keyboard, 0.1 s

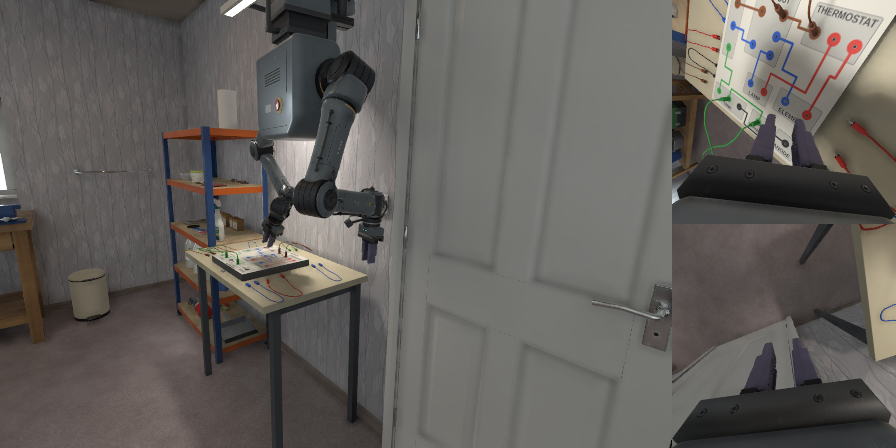R 123 366 1168, -5 100 0, -49 -3 87, 25. L -311 405 1518, -35 86 37, 71 50 -49, 25. Base. Camera 1355, 0 20 98, 100 -2 0

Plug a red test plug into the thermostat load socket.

L> d13 r3 s13 i3 q4 l3
